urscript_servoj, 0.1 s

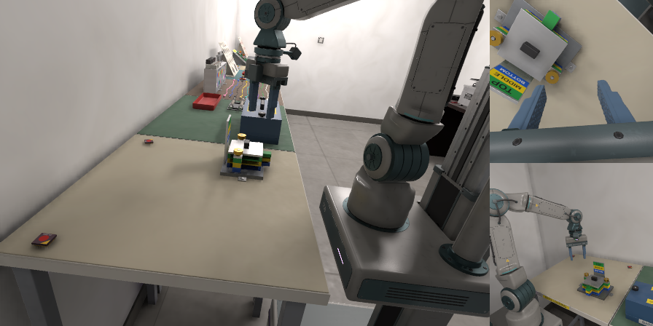R joints -103 9 -125 118 9 68 113, 390 -89 203, 0 0 -100, -67 74 0, 60. Torso joints 457. Camera 402 645 393, 2 -90 -43, -99 -7 10
servoj([-1.8052, 0.1646, -2.1776, 2.0603, 0.1516, 1.1789, 1.9659])
rq_move(115)
set_torso([0.457])

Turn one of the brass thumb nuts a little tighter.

halt
